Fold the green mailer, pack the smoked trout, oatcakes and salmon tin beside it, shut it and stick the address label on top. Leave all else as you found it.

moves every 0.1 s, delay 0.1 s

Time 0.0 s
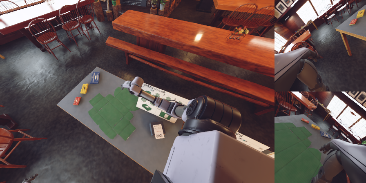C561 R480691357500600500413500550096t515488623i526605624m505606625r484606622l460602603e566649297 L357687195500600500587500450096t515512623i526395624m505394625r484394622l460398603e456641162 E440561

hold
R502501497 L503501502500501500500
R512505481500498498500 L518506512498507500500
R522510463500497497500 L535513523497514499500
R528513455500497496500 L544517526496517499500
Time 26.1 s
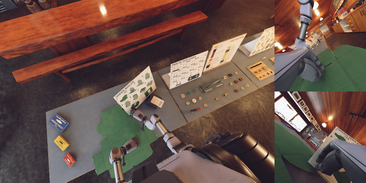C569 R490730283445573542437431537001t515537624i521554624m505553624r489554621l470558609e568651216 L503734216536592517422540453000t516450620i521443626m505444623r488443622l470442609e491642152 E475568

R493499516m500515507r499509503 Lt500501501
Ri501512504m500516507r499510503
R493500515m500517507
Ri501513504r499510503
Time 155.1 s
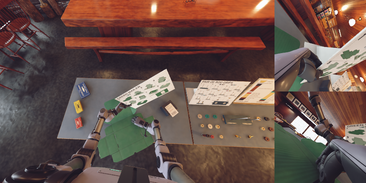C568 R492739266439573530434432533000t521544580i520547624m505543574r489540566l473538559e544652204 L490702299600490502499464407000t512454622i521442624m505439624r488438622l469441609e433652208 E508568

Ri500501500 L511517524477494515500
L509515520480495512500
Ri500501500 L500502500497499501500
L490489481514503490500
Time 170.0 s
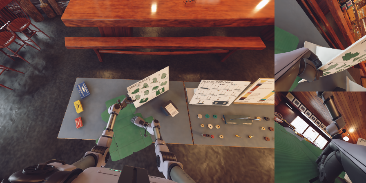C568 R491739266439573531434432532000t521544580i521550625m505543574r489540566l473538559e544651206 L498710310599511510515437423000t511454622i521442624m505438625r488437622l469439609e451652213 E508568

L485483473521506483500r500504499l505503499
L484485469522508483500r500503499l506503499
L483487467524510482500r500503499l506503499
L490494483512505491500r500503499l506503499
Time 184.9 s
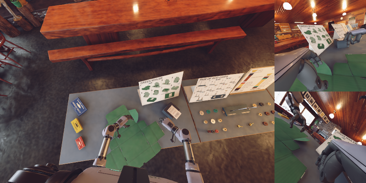C568 R557725263466588533438452563000t521544580i520545623m505543574r489540566l473538559e577646172 L488725261553585496455524414050t515486624i523421626m505420625r486421622l465420609e446644176 E508568

L496506476513506509500
L496505476513505509500
L497505479511504508500
L499503489506503504500
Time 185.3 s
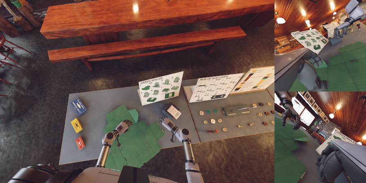C568 R557725263466588533438452563000t521544580i520545623m505543574r489540566l473538559e577646172 L485728249538591512443534425050t515486624i523421626m505420625r486421622l465420609e446639166 E508568

hold
R500500501
hold
Lt502499501i500498500
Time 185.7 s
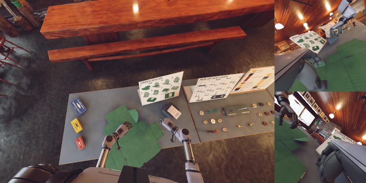C568 R557725263466588533438452563000t521544580i520545623m505543574r489540566l473538559e577646172 L485728247535592517440536429050t515486624i523421626m505420625r486421622l465420609e446638165 E508568

Lt525486500i501488500m500492502r500497500
Lt548464489i504460491m500472502r498482500l499493499
Lt552442471i505450482m500449494r497462495l497484496
Lt527431457i505455477m500439478r495447483l493469486
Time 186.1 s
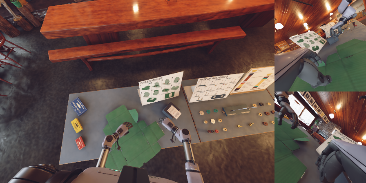C568 R557725263466588533438452563000t521544580i520545623m505543574r489540566l473538559e577646172 L485728247536592516440536429051t539474624i525406625m505411627r486416622l465419609e446638165 E508568

Lt495441459m500455476r495453475l493470483
Li501489491l494474480
Li501493493m500491492r499489490l497487488
Lt494496498i501495494r500497497l498493493
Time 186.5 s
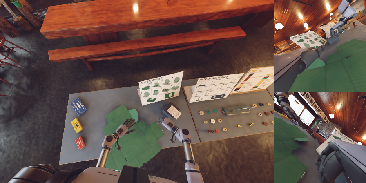C568 R557725263466588533438452563000t521544580i520545623m505543574r489540566l473538559e577646172 L485728247536592516440536429030t562401577i530362603m505350605r480359601l457385592e446638165 E508568

Lt497498499i500497496r500499499 B499499502
Li500498497m500500499 B497497510
Lt499499500i500500499 B493494523
B489491537
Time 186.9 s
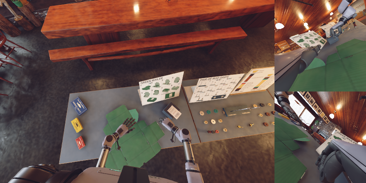C568 R557725263466588533438452563000t521544580i520545623m505543574r489540566l473538559e577646172 L485728247536592516440536429030t556396574i530357597m505347602r480356598l456377585e446638165 E508568

B485488549
B481485560
Lt501500500m500500501 B479482567
B478481571
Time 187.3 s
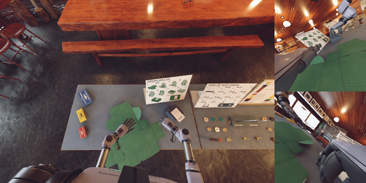C568 R557725264466588533438452563000t521544580i520545623m505543574r489540566l473538559e577646172 L485728247536592516440536429029t556396575i530357597m505346601r480356597l456377585e446638165 E508568

B478480574
Lt497499500 B478480574
Lm500500499 B479481570
B481484562
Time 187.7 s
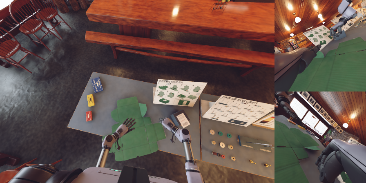C568 R557726263466588533438452563000t521544580i520545623m505543574r489540566l473538559e579646173 L485728247536592516440536429030t557397574i530357597m505346602r480356597l456377585e448638162 E508568

Lt501500500m500500499 B484486554
B487488545
B491492531
Lt501500500 B494496518
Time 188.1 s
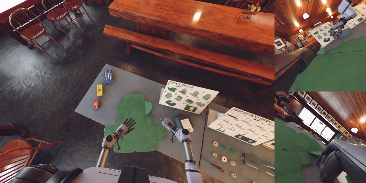C569 R557725263466588533438453563000t521544580i520545623m505543574r489540566l473538559e577646172 L485728247536592516440536429029t556396574i530357597m505347601r480356597l456377585e446638165 E508568

L499500501500500501500
L499500500
Lt497499500
Lt496499500
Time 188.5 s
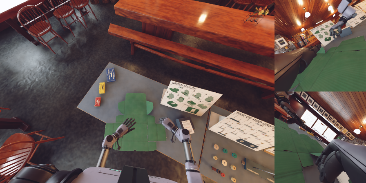C569 R557725263466588533438452563000t521544580i520545623m505543574r489540566l473538559e577646172 L485728247535592516439536429030t557397574i530357597m505347601r480356597l456377585e446638165 E508568

Lt497499500
Lt501501500
Lt502501500
hold
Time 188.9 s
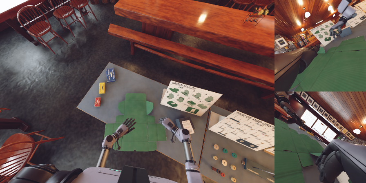C568 R557725263466588533438452563000t521544580i520545623m505543574r489540566l473538559e577646172 L485728247535592516439535429029t554396574i530357597m505347601r480356597l456377585e446638165 E508568

hold
R501507500 L500514497503501503500
R501514501 L501529493505502505500
R501517502 L501534492506501506500
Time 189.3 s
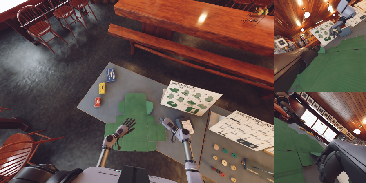C568 R557727263466588533438453563000t521544580i520545623m505543574r489540566l473538559e577646173 L485731246533593518438536430029t555396574i530357597m505347601r480356597l456377585e446638165 E508568

R502517501 L501533492506501506500
R501517500 L501529495
R500516500 L500524498501501501500
R500513501 L499518500
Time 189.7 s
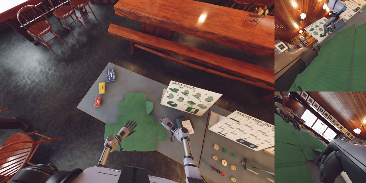C569 R558734264466588533439452563000t521544580i520545623m505543574r489540566l473538559e576648179 L485745243527593524435536433029t555396574i530357597m505347601r480356597l456377585e445642172 E508568

R500509498 L500512500
R500505493 L500507500
R500502489 L499503500
R500501487 L498501501500503500500
